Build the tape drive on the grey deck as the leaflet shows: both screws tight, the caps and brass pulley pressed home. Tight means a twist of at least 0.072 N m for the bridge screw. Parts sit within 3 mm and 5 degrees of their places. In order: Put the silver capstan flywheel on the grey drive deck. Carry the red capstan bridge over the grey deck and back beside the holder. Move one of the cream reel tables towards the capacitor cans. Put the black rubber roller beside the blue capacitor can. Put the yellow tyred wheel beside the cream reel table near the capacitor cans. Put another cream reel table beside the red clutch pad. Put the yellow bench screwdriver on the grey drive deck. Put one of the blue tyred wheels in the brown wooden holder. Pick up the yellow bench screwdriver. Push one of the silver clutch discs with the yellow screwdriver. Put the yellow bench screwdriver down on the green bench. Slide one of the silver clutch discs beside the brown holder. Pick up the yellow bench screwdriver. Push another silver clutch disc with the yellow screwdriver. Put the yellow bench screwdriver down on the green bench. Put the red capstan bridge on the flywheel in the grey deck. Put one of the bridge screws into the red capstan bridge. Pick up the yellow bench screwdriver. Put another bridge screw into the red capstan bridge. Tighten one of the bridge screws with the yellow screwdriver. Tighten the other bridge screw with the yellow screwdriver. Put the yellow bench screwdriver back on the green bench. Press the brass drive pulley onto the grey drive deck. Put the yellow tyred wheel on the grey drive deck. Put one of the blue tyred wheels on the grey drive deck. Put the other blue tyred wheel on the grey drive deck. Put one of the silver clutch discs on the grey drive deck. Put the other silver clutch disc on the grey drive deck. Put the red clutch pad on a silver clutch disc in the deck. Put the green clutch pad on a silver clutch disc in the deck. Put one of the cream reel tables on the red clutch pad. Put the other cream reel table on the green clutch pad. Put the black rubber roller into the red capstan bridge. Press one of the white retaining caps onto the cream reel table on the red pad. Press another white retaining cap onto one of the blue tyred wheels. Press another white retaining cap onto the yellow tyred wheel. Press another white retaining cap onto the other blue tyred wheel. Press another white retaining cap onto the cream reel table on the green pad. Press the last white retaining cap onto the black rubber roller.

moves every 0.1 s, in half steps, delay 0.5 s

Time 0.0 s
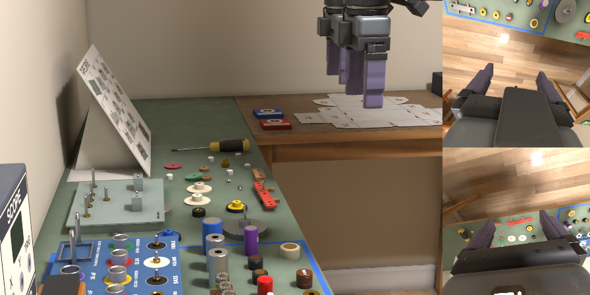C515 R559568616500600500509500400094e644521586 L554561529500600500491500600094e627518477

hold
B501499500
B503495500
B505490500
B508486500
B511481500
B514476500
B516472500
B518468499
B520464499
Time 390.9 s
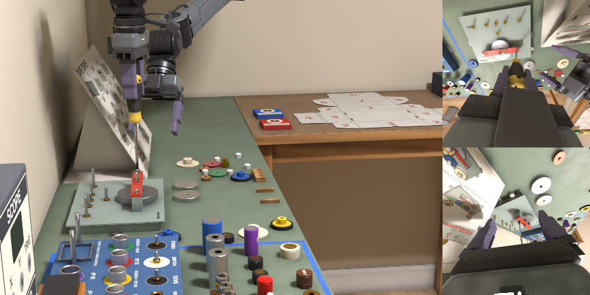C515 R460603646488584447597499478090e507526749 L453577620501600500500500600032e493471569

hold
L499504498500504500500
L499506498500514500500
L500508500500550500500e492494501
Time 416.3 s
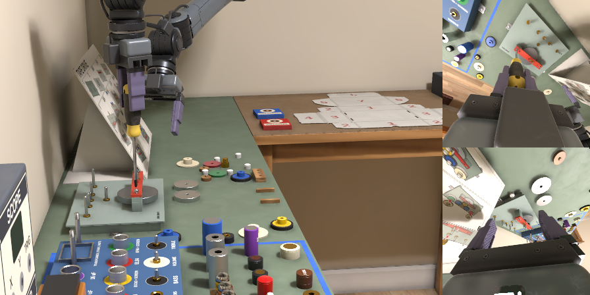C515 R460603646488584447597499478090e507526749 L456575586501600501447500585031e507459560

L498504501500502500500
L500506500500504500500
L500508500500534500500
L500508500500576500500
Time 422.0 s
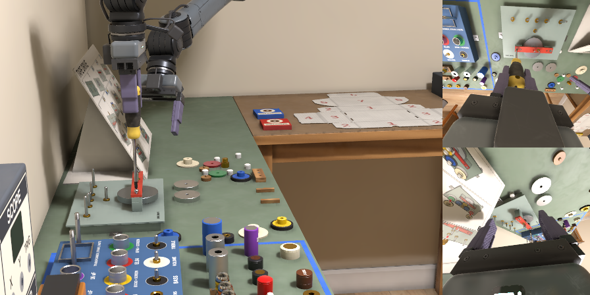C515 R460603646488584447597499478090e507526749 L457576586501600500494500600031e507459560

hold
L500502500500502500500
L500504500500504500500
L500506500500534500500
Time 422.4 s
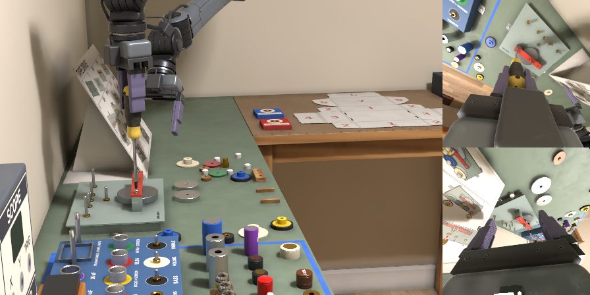C515 R460603646488584447597499478090e507526749 L457576586501600501447500585031e507459560

L500508500500576500500
L499506498500602500500
L501506497498612501500
L501506497499616503500e492494501
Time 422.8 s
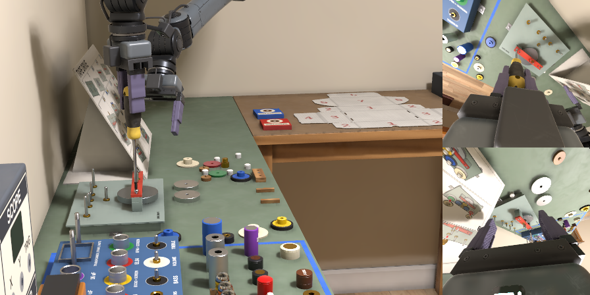C515 R460603646488584447597499478090e507526749 L457576586501600501448500586031e507459560

L499508498498616501500
L499508498498616501500
L499508498499616503500
L499508498499616503500
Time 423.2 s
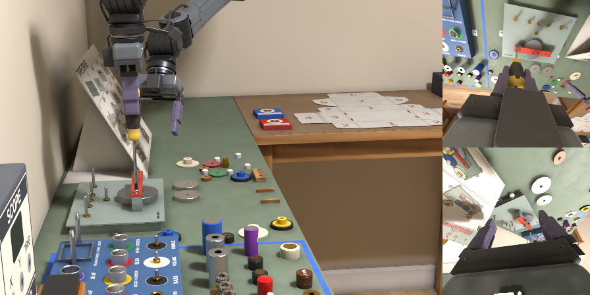C515 R460603646488584447597499478090e507526749 L457577586502600500516500599031e506459561

L497508499499616503500
L498508501499616503500e492494501
L498508501499614503500
L498508501499616503500
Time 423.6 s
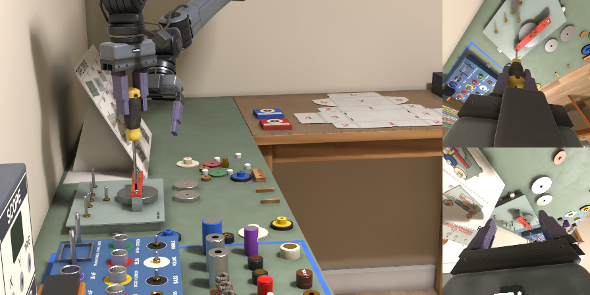C515 R460603646488584447597499478090e507526749 L456577586501600500587499549031e505458561

L498508501499616503500
L501508502499616503500
L501508502499616503500
L501508502501616502500e494492500
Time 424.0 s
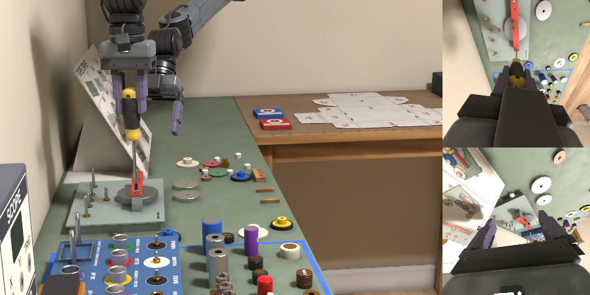C515 R460603646488584447597499478090e507526749 L456577586501600499593499464031e504457561

L501508502501616502500e492490501
L501508502501616502500e490492502
L501508502499616503500e492494501
L503508503499616503500e494500502
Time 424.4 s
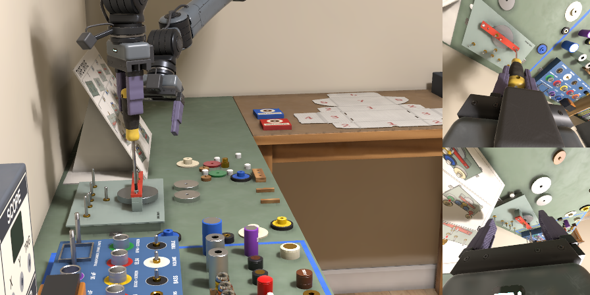C515 R460603646488584447597499478090e507526749 L456577586500600499541500409031e504456561

L503508501501614502500e504506500
L502508499501584502500
L503508501501538502500
L501508502498510501500
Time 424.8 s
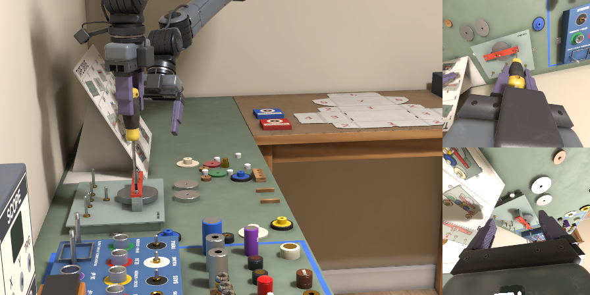C515 R459603646488584447597499478090e507526749 L456577586500600501455501411031e502454561

hold
hold
L502508499501508502500
L502506499501524502500
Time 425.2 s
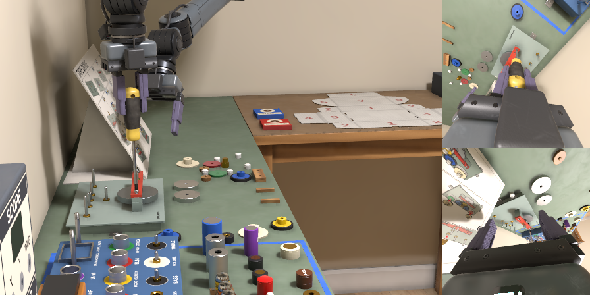C515 R460603646488584447597499478090e507525749 L456577586500600502408500461031e502454561

L503506501499534503500
L503506501498536501500
L500506500500526500500
hold
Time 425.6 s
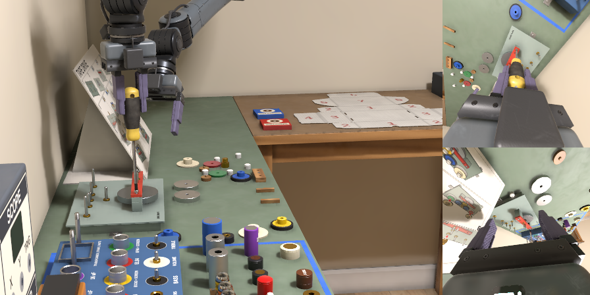C515 R460603646488584447597499478090e507525749 L456577587500600501407501464031e502454561

hold
hold
L503498501
L503492501498492501500
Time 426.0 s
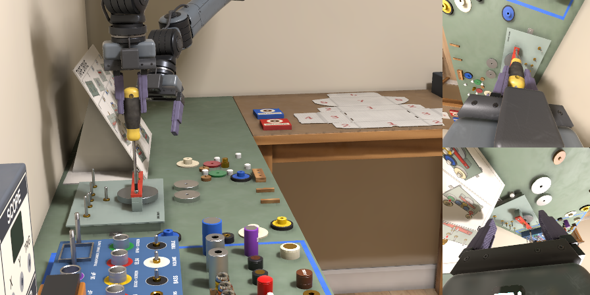C515 R459603646488584447597499478090e507525749 L456577586500600501401500489031e502454561

L498492501500454500500
L496498500500410500500
L499502498500392500500
L499500498500390500500
L499500498500388500500e502502499
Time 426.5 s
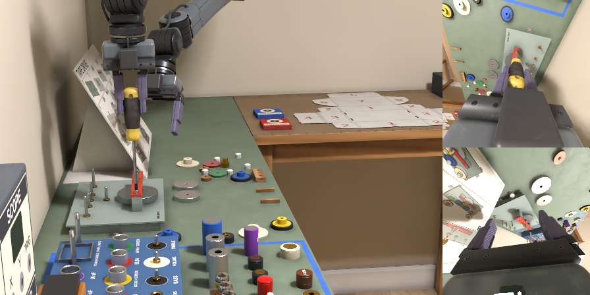C515 R460603646488584447597499478090e507526749 L457577587500600501401500488031e502454561

L497500499500388500500
L497500499500388500500
L499500498500388500500
L501500497498388501500
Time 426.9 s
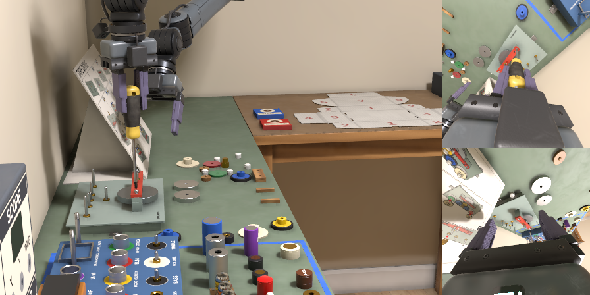C515 R460603646488584447597499478090e507526749 L456576587499600501429500429031e504455560

L501500497500388500500
L501500497500388500500e498500501
L501498497500388500500
L500498500500388500500
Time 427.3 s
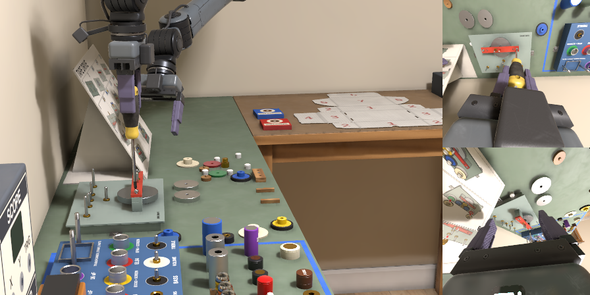C515 R460603646488584447597499478090e507526749 L456576586499600500508500400031e505456560

L502500499500388500500
L502500499500388500500
L502500499500388500500
L502500499500388500500e498502501
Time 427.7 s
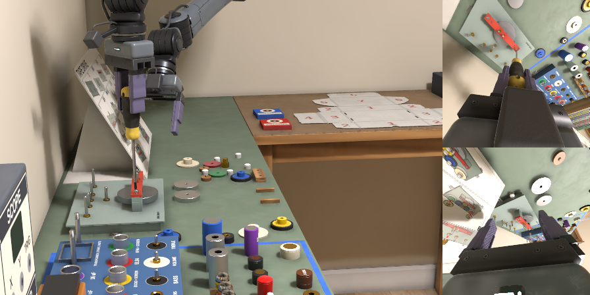C515 R460603646488584447597499478090e507526749 L456576586499600499580500441031e505457560

L503500501500388500500
L501500502500390500500
L503500501502388499500
L501500502500388500500
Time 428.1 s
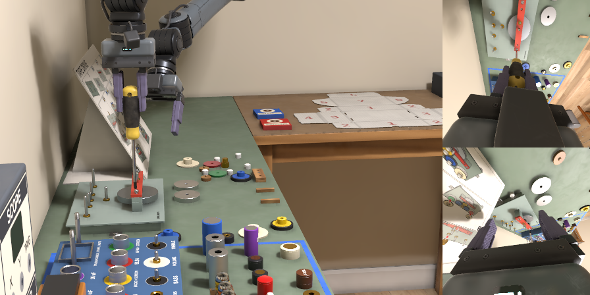C515 R460603646488584447597499478090e507526749 L456576586500600499597500523031e506458560

L501500502500388500500
L500500504500388500500e502500499
L501500502500396500500
L498502501500440500500
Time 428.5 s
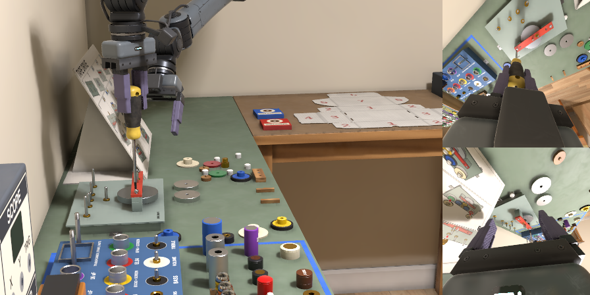C515 R460603646488584447597499478090e507526749 L457576586501600499546500589031e507459560

L502506499500492500500
L498506501501546502500
L499508498500588500500
L499508498500608500500
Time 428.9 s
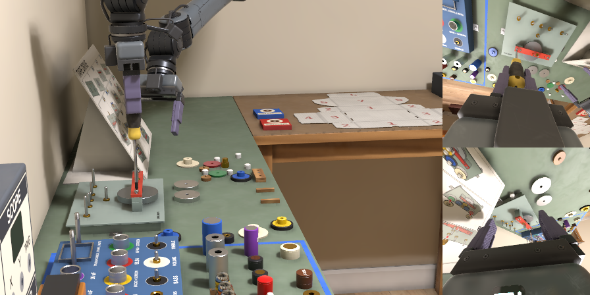C515 R460603646488584447597499478090e507526749 L457576586501600500473500596031e507460560

L501508497498614501500e488496502
L501508497498616501500
L499508498498616501500
L499508498499618503500
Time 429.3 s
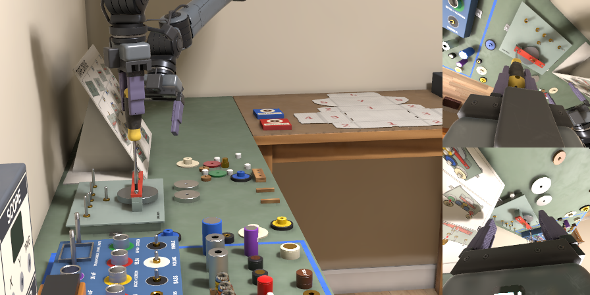C515 R460603646488584447597499478090e507526749 L457577586501600501463500593031e507460560

L499508498499618503500
L499508498499616503500
L497508499499616503500e492494501
L498508501499616503500e490494502
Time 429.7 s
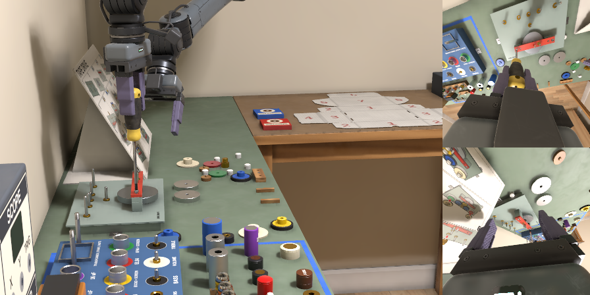C515 R460603646488584447597499478090e507526749 L457577586502600500545499589031e506459561

L498508501499618503500e492494501
L498508501499618503500
L499508503499618503500
L499508503499616503500
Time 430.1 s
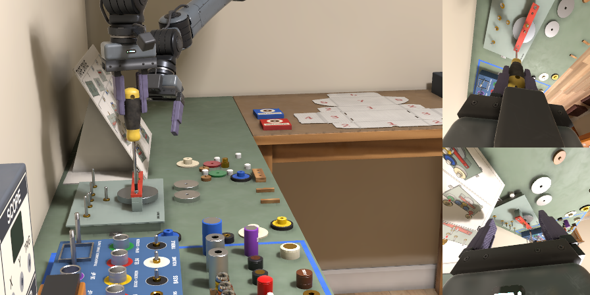C515 R460603646488584447597499478090e507526749 L456577586501600500599499510031e505458561

L501508502499616503500
L501508502501616502500
L501508502501616502500e494492500
L501508504501616502500
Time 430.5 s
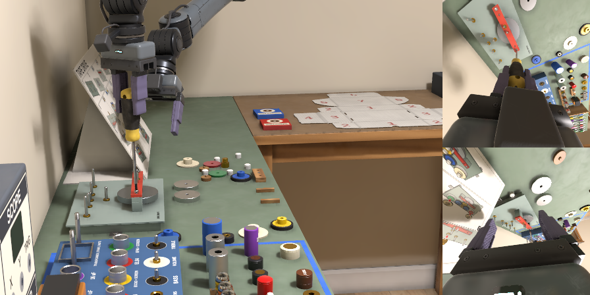C515 R460603646488584447597499478090e507526749 L456577586500600500570500429031e504457561

L501508504499618503500
L503508503501618502500
L503508501501608502500
L503508501501568502500
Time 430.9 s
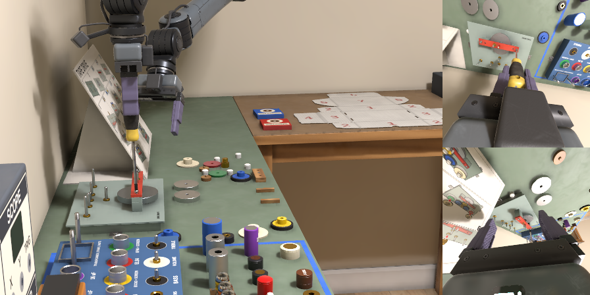C515 R460603646488584447597499478090e507526749 L456577586500600500490500401031e503455561

hold
hold
L501508502500502500500
hold
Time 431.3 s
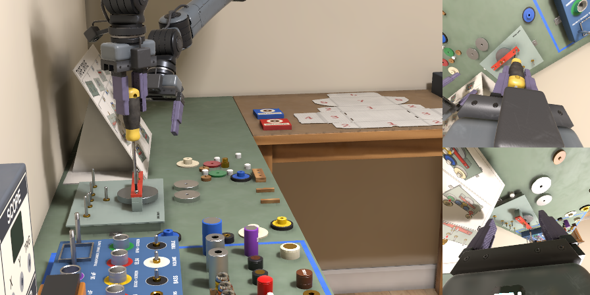C515 R460603646488584447597499478090e507526749 L456577586500600501417501445031e502454561

hold
L503500501
L501494502501490502500
L500492500500450500500e502496499
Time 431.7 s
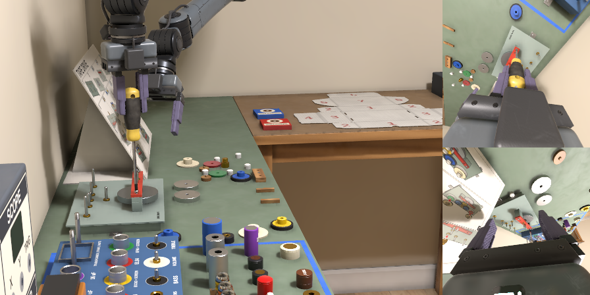C515 R460603646488584447597499478090e507526749 L456577586500600501408500462031e502454561

L497496497500406500500e500498500
L497500499500388500500
L499502498500386500500
L499500498500386500500
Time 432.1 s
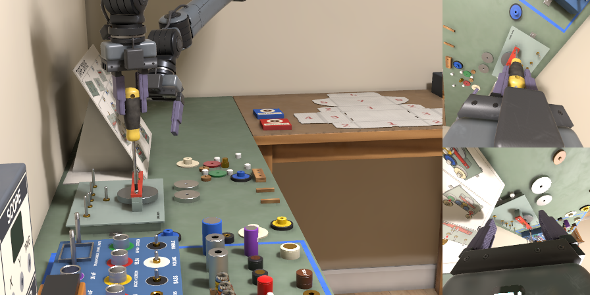C515 R460603646488584447597499478090e507526749 L456577587500600501407500462031e502454561

L499498498500384500500
L499500498500384500500
L501500497500386500500e498500501
L501500497500386500500
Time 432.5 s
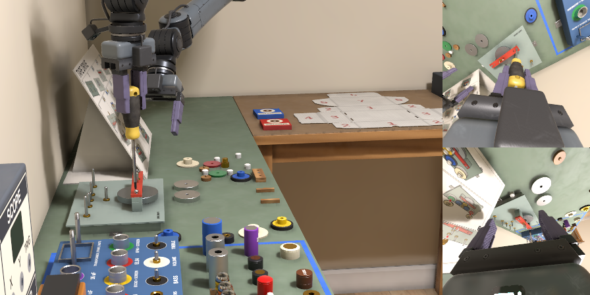C515 R460603646488584447597499478090e507526749 L456576587499600501445500417031e503454560

L499500498500384500500
L501500497499384498500
L502500499500386500500
L502500499500386500500
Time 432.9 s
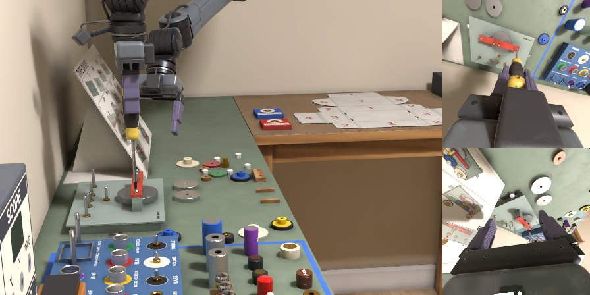C515 R460603646488584447597499478090e507526749 L456576586499600500540500408031e505456560

L504500499500384500500
L500500500500384500500e500500500
L501500502500386500500
L501498502500386500500
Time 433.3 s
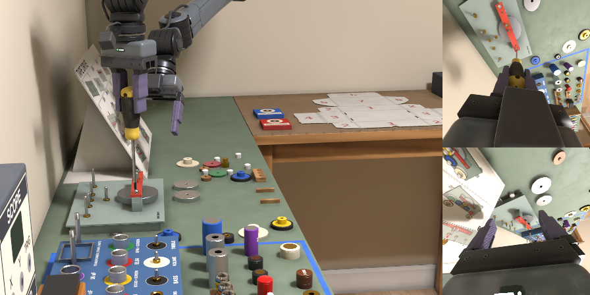C515 R460603646488584447597499478090e507526749 L456576586500600499596500473031e505457560

L503500503500384500500
L503500501500386500500
L501500502500386500500
L499500503500384500500e502500499
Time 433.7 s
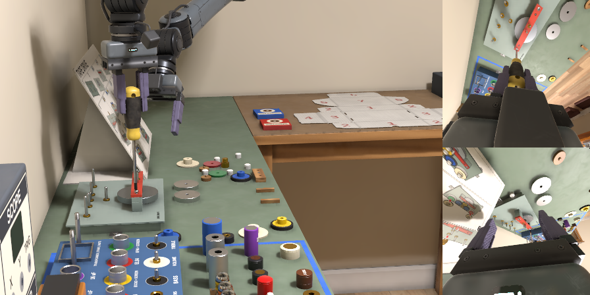C515 R460603646488584447597499478090e507526749 L457576585501600499582500558031e506458560

L499500503501392502500
L498502501501436502500
L500506500500490500500
L500508500500546500500
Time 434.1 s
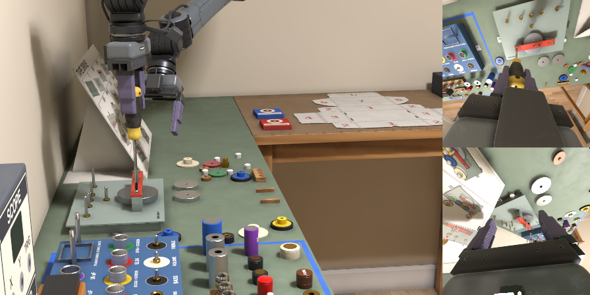C515 R460603646488584447597499478090e507526749 L457576586501600499518500598031e507459560

L499508498500590500500
L501508497500610500500
L501508497498614501500e492496501
L499508498499616503500e490496502
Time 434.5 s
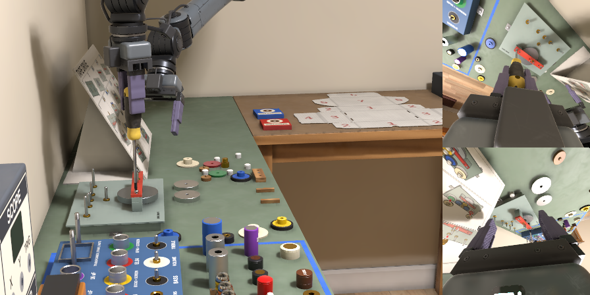C515 R460603646488584447597499478090e507526749 L457577586501600501449500586031e507460560

L499508498498618501500e492496501
L499508498499618503500e492494501
L499508498499618503500e494494500
L497508499499616503500
